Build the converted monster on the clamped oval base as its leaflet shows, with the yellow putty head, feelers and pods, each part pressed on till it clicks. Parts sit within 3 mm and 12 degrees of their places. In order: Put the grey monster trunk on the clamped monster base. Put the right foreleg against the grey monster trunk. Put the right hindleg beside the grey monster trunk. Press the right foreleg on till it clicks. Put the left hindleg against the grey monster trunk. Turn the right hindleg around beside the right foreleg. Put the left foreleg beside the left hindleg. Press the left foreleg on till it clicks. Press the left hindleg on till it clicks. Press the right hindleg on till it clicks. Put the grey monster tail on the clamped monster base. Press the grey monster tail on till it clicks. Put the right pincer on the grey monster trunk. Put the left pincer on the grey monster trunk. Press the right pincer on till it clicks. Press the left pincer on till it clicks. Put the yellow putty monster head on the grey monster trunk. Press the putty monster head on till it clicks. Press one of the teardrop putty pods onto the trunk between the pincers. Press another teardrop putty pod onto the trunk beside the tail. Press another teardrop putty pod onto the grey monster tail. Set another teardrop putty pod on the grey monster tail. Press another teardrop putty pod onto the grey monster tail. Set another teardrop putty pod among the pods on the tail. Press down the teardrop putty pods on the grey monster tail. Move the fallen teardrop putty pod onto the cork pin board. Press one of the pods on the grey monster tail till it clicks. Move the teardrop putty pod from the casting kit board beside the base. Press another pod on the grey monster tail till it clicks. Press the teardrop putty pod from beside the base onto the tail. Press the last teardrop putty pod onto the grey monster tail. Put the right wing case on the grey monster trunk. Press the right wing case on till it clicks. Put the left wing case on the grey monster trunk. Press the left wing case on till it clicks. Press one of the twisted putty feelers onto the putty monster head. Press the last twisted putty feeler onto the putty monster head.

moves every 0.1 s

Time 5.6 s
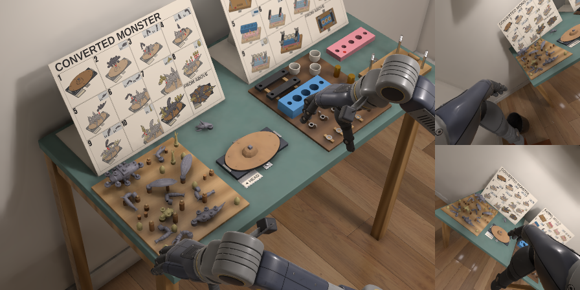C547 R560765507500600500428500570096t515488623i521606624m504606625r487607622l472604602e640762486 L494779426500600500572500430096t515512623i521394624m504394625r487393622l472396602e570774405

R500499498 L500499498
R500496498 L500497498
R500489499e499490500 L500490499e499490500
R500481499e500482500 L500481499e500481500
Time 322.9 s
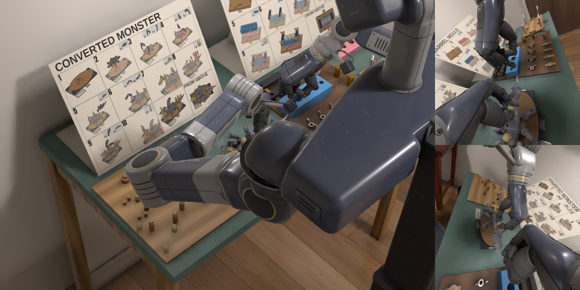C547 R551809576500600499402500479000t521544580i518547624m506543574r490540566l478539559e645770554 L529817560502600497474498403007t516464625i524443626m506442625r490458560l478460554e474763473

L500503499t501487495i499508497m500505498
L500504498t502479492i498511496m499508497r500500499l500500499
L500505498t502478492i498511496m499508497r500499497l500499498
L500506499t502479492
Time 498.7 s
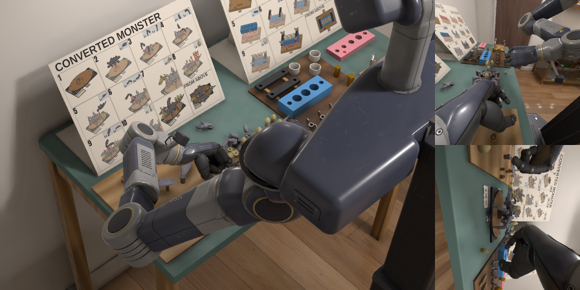C547 R554817550532563571409500542013t515527624i515566625m506543574r490540566l478539559e608775564 L509818518559570460443500418014t515473625i515433626m507456574r490460566l479461560e467768443

R498471504498505507500e509502498
R495480510495510514500e518505494
R493492514492515520500
R491497517491519522500
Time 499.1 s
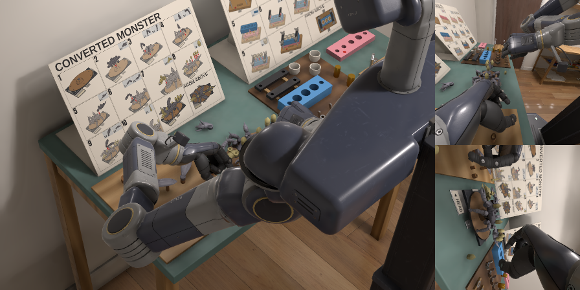C547 R551809554528574561418486555013t515527624i515566625m506543574r490540566l478539559e615777562 L509818518559570460443500418014t515473625i515433626m507456574r490460566l479461560e467768443

R491498518490520522500
R491498517490521521500
R491498517489522520500
R491498517488523518500
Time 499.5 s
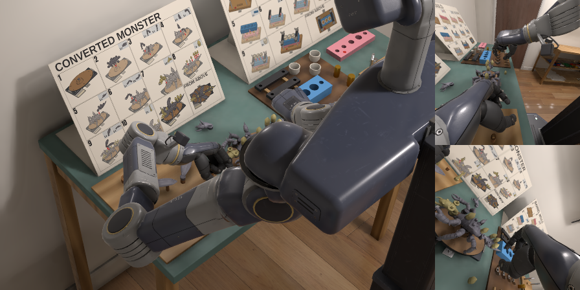C547 R547809561519590539446476581013t515527624i515566625m506543574r490540566l478539559e620783554 L509818518559570460443500418014t515473625i515433626m507456574r490460566l479461560e467768443

R491498518488523517500
R491498517487524515500
R491499517486524513500e480513484
R492499515487522510500e479506494
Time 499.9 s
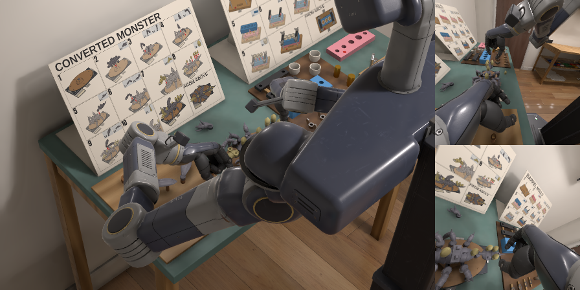C547 R542809568507599515484487598013t515527624i515566625m506543574r490540566l478539559e615791544 L509818518559570460443500418014t515473625i515433626m507456574r490460566l479461560e467768443

R494499513489519508500e481502500
R496502509492513506500
R498504506495508503500
R500503503498504501500
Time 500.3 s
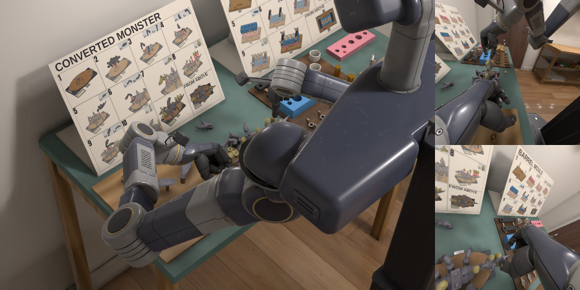C547 R539810572500600500506499600013t515527624i515566625m506543574r490540566l478539559e609791544 L509818518559570460443500418014t515473625i515433626m507456574r490460566l479461560e467768443

hold
hold
hold
Rt500499501i500502501m500500501
Rt499491502i500512502m499501511
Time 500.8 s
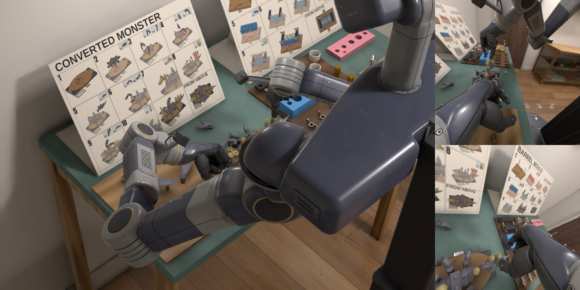C547 R539811572500600500507500600015t515526625i515568626m506543575r490540566l478539559e609791544 L509818518559570460443500418014t515473625i515433626m507456574r490460566l479461560e467768443

Rt499477502i501524502m498511532
Rt500468499i504531499m498539546
Rt501471497i508526497m498561537
Rt501482497i507516497m502546517
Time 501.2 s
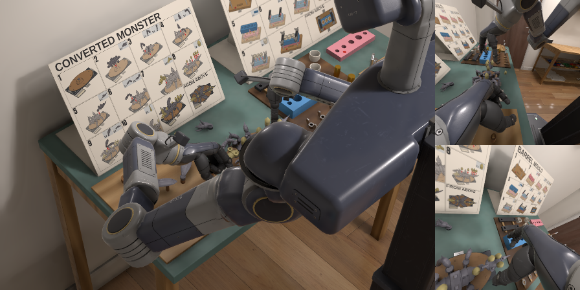C547 R539811572500600500507500600088t515493624i521602625m504590625r490540566l478539559e609791544 L509818518559570460443500418014t515473625i515433626m507456574r490460566l479461560e467768443

Rm503527502
Rm502509499
hold
Rt500508501i500491500m500488500
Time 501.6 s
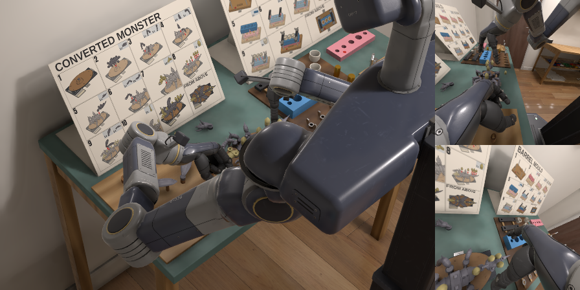C547 R539811572500600500507500600096t515488623i523604625m506605625r490540566l478539559e609791544 L509818518559570460443500418014t515473625i515433626m507456574r490460566l479461560e467768443

Rt500511501i500488500
Rt500514501i500488500m500487500
Rt500512500i501488500m500488500
Rt500512500i501487500m500488500
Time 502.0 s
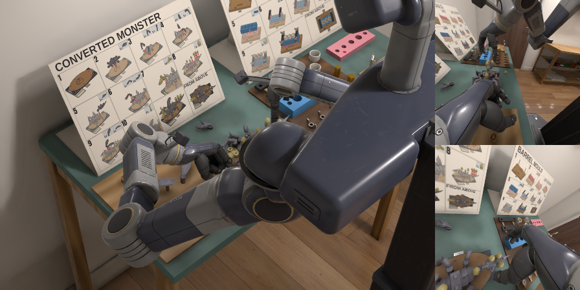C547 R539811572500600500507500600067t515505624i524587625m506587625r490540566l478539559e609791544 L509818518559570460443500418014t515473625i515433626m507456574r490460566l479461560e467768443

Rt500513500i500488500m500488500
Rt500512500i500488500m500488500
Rt500511500i500488500m500488500
Rt500509500i500488500m500488500
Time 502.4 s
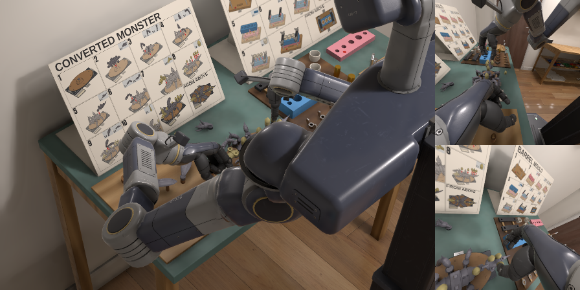C547 R539811572500600500507500600037t515519625i524571625m506571625r490540566l478539559e609791544 L509818518559570460443500418014t515473625i515433626m507456574r490460566l479461560e467768443

Rt500509500i500488500m500488500
Rt500510500i500495500m500495500
Rt500510500i500495500m500495500
Rt500505499i499496499m500497499
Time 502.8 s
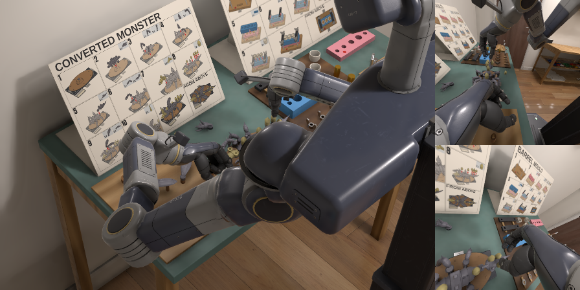C547 R539811572500600500507500600017t515530625i524562625m506563625r490540566l478539559e609791544 L509818518559570460443500418014t515473625i515433626m507456574r490460566l479461560e467768443

Rt502519493i498487496m499488495r500500498l501501498
Rt500505498i500498499m500498499r499500500l501500500
Rt501519493i499493497m500493497r500500498l500500499
Rt499492503i501506502m501505503r500500501l500500501
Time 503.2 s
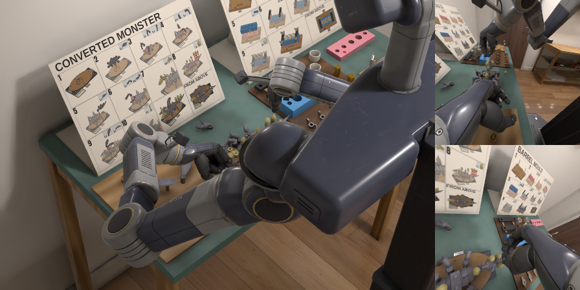C547 R539810572500600500507500600000t516544620i523555623m506555622r490540565l479539559e609791544 L509818518559570460443500418014t515473625i515433626m507456574r490460566l479461560e467768443

Rt500501500i500499500m500498500r500501500
Rt501505498i499496499m500497499r500500497l501500497
Rt499494502i500503501m500503501r500500501l500500501
Ri501505502l500500501
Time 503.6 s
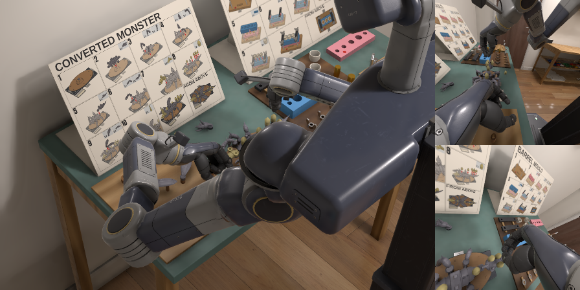C547 R539811572500600500507500600002t516540622i523557624m506557624r490540565l479539558e609791544 L509818518559570460443500418014t515473625i515433626m507456574r490460566l479461560e467768443

Rt499490504r500500502
R500500499m500502501
hold
R501500500
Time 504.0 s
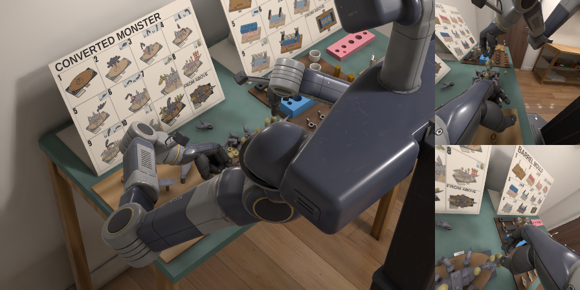C547 R539811572500600500507500600012t515533625i524560625m506560625r490540566l479539559e609791544 L509818518559570460443500418014t515473625i515433626m507456574r490460566l479461560e467768443

R501500500
R501501499
hold
hold
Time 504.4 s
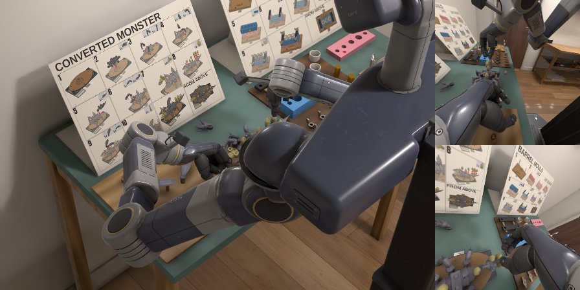C547 R539811572500600500507500600012t515533625i524560625m506560625r490540566l479539559e609791544 L509818518559570460443500418014t515473625i515433626m507456574r490460566l479461560e467768443

R501501499
hold
R501501500
R500501500500500501500
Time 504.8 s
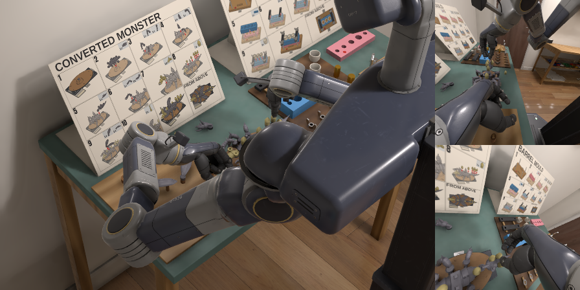C547 R539812572500600500507500600012t515533625i524560625m506560625r490540566l479539559e609792544 L509818518559570460443500418014t515473625i515433626m507456574r490460566l479461560e467768443

R500501499
R501501499
R501501499
R500502499
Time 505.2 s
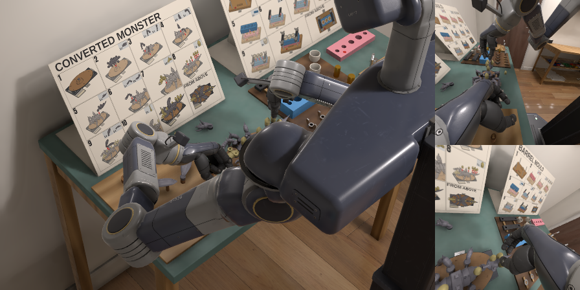C547 R539812572500600500507500600012t515533625i524560625m506560625r490540566l479539559e610792543 L509818518559570460443500418014t515473625i515433626m507456574r490460566l479461560e467768443

R500502499
R501502499
R501502500
R501502500
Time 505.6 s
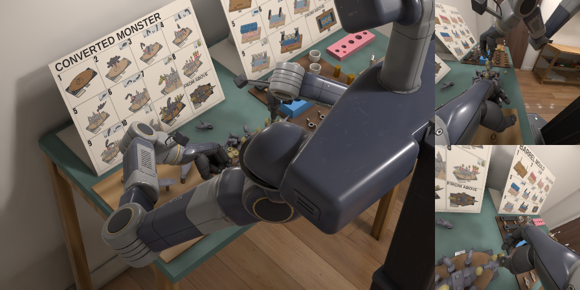C547 R539814572500600500507500600012t515533625i524560625m506560625r490540566l479539559e610792542 L509818518559570460443500418014t515473625i515433626m507456574r490460566l479461560e467768443

R501502499
R501503499
R501503499
R501503499
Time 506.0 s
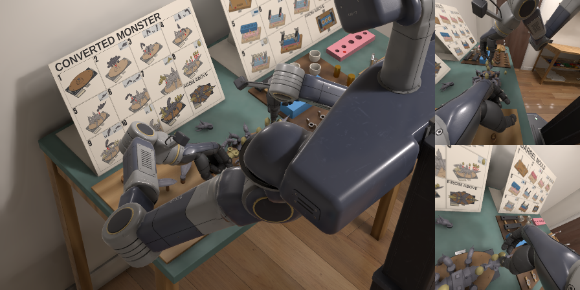C547 R539815572500600500507500600012t515533625i524560625m506560625r490540566l479539559e611793541 L509818518559570460443500418014t515473625i515433626m507456574r490460566l479461560e467768443

R501503499
R501503500
R501503500
R500502499
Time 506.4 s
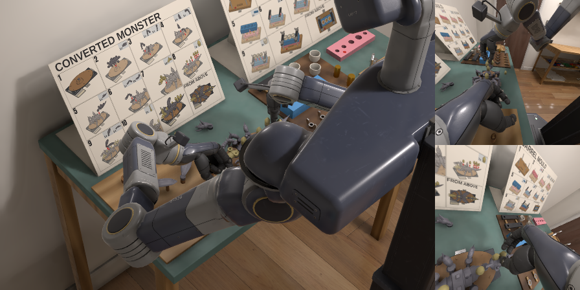C547 R539816572500600500507500600012t515533625i524560625m506560625r490540566l479539559e611793540 L509818518559570460443500418014t515473625i515433626m507456574r490460566l479461560e467768443

R500502499
R501502500
R501502500
R501501499
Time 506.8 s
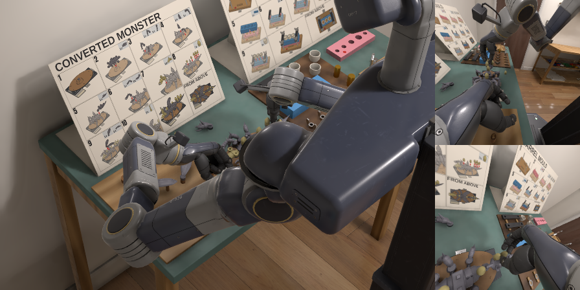C547 R539817572500600500507500600012t515533625i524560625m506560625r490540566l479539559e611793540 L509818518559570460443500418014t515473625i515433626m507456574r490460566l479461560e467768443

hold
R501500499
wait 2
Rt500506500i500495500m500495500
hold
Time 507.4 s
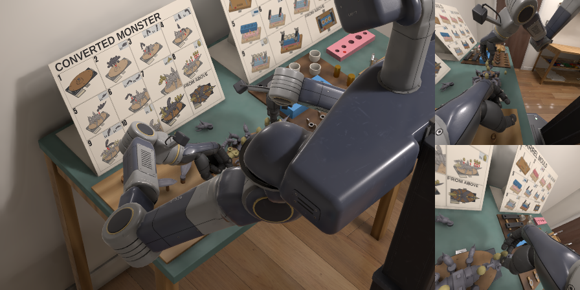C547 R539818572500600500507500600010t515534625i524559625m506560625r490540566l479539559e611793540 L509818518559570460443500418014t515473625i515433626m507456574r490460566l479461560e467768443

Rt500506500i500495500m500495500
Rt500503499i500499499m500499499
Rt501506498i499498499m500498498r500500499l500500499
Rr500500497l500500498
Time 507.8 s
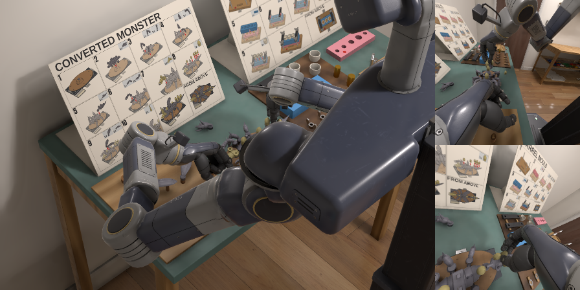C547 R539818572500600500507500600006t515536625i524557625m506558625r490540565l478539559e611793540 L509818518559570460443500418014t515473625i515433626m507456574r490460566l479461560e467768443

Rm500497499l500500497
hold
Rr500501498l501501498
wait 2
Rt501509497i499496499m499495498
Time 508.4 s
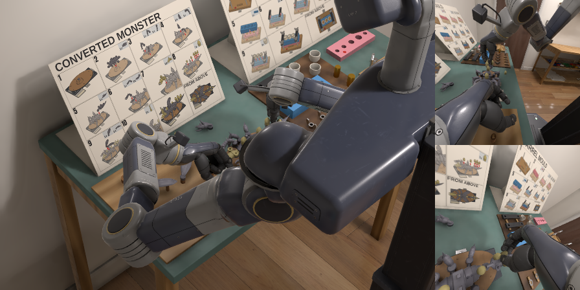C547 R539818572500600500507500600006t515537625i524557625m507558626r490541562l479540556e611793540 L509818518559570460443500418014t515473625i515433626m507456574r490460566l479461560e467768443

Rt501516494i499493497m499492496r500500499l500500499
R501501500t502521491i498490496m499489495r500500497l500500498
R501502500i498490496
R501503499r500500497l500501498
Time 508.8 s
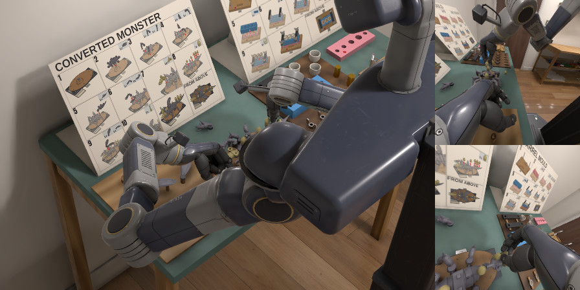C547 R539818572499600500507500600002t515539624i524555625m506557625r490541559l479540554e611794539 L509818518559570460443500418014t515473625i515433626m507456574r490460566l479461560e467768443

R501505500t502522491i498490496m500488494l500501498
R501506500t502525489i498489495m500487493r499501498
R501508499t503527487i497488495m499486493l500501498
R500509499499500500500
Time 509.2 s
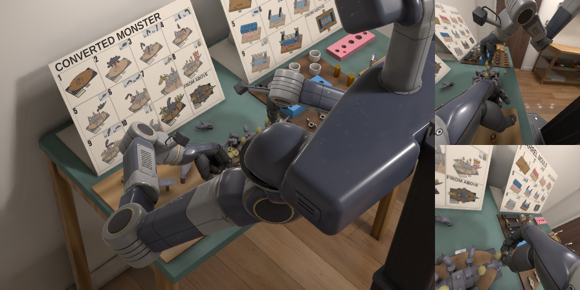C547 R539819572499600501507499600002t515539624i524554624m506557625r490542557l478541552e612794539 L509818517559570460443500418014t515473625i515433626m507456574r490460566l479461560e467768443

R500509499r500501499
Rt504526488m501485492
hold
R501503500
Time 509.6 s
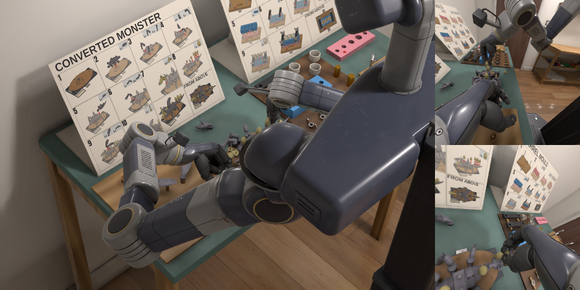C547 R539819572499600501507500600000t514540623i523553624m504558625r490542556l478542551e612794538 L509818517559570460443500418014t515473625i515433626m507456574r490460566l479461560e467768443

R501500499
R501498499
R501497500
Re499498505
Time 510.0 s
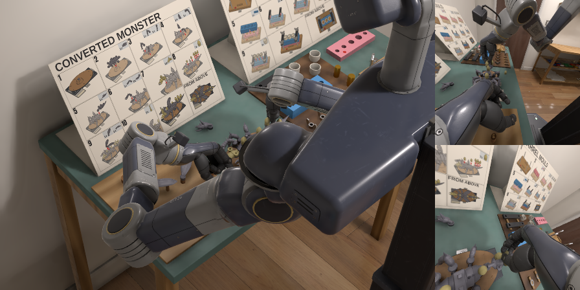C547 R539818572499600500507500600000t515540623i523553624m505557625r490542556l478542551e611794539 L509818518559570460443500418014t515473625i515433626m507456574r490460566l479461560e467768443

R502500500
Rt502525488i498490496r500501499
hold
Rt502522491i498492497m501487494
Rt501516494i498495498m501490496
Rt500512496i499497499m501492497
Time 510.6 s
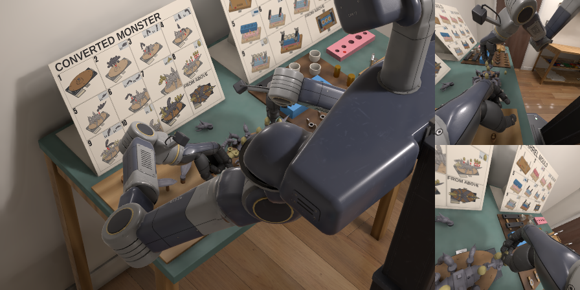C547 R539818572499600500507500600001t515539624i524554625m506558625r490543556l478542551e611793540 L509818517559570460443500418014t515473625i515433626m507456574r490460566l479461560e467768443

R501500500t499509497i499498499m500493497
R501499500t499507497i499499499m500494497
R501498500t498506498i499500500m500495498
R501497500t498504499i499501500m500496498r500500501
Rt499503500m500497499r500499502l501499502
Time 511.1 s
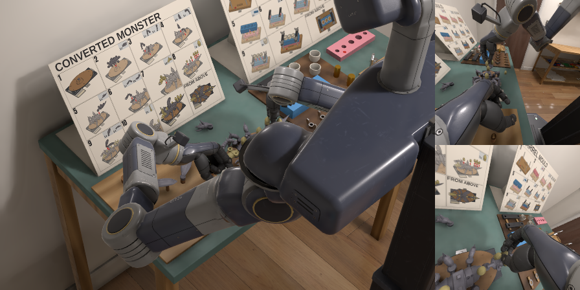C547 R539817572500600500507500600003t514538624i524555625m506558625r490543556l478542551e611793540 L509818518559570460443500418014t515473625i515433626m507456574r490460566l479461560e467768443

Rr500499503l501499503
R501499499t500503499r500499503
Rl500499502
Ri500499500
